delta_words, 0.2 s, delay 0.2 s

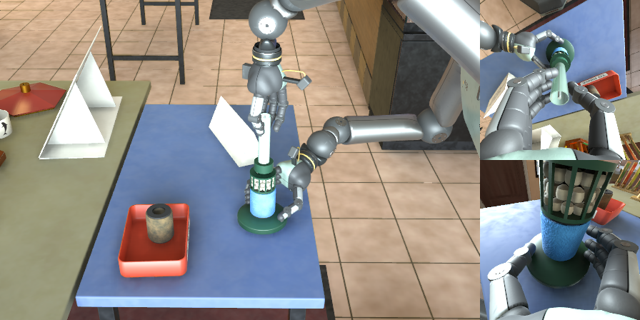R 63 784 1069, -64 30 -71, -77 -19 61, 81, tips 0 -50 145, 23 49 147, 0 49 147, -23 49 146. L 53 562 1059, -1 100 1, -48 0 -88, 21, tips 0 19 144, 23 -12 145, 0 -19 147, -23 -13 145. Base. Camera 822, 0 52 85, 100 0 0

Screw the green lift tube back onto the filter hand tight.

R right 2 down 9 tipaway 1 tipright 1 open 3t500497501i500500500m500500500r500495500 L left 1 down 1 away 1 cw 51 tipleft 1 close 15t500491497i500500500m500509498r500501500 B500500500
